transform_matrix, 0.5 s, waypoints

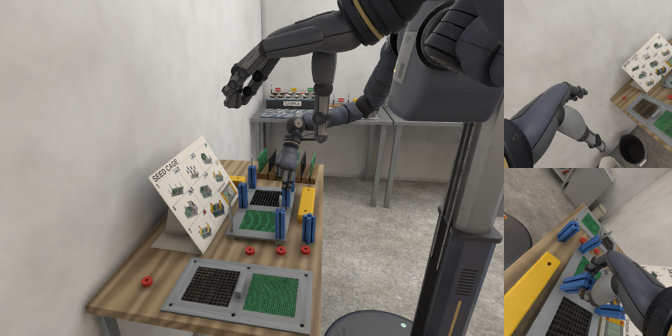R 422 -164 132, 17 0 -99, -1 100 0, 24, tips 15 26 124, 23 65 125, 6 65 126, -10 43 55, -22 42 51. L 360 470 551, 29 -9 -95, -91 27 -30, 96, tips 15 12 123, 21 -106 124, 4 -106 125, -13 -107 122, -28 -104 102. Base. Camera 305 863 647, 22 -89 -40, -97 -22 -3
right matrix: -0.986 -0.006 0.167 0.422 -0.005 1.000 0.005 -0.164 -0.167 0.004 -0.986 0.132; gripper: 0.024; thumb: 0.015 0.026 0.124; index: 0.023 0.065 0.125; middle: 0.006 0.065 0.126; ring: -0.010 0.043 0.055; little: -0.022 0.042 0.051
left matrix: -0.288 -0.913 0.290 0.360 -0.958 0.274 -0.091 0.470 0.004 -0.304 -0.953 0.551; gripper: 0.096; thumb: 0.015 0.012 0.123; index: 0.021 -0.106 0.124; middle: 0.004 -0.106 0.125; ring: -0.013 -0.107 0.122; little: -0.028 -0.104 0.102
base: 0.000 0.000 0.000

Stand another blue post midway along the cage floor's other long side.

right matrix: -0.985 0.007 0.173 0.422 0.006 1.000 -0.006 -0.164 -0.173 -0.004 -0.985 0.110; gripper: 0.010; thumb: 0.017 0.048 0.118; index: 0.022 0.054 0.122; middle: 0.006 0.053 0.120; ring: -0.011 0.042 0.056; little: -0.021 0.040 0.052
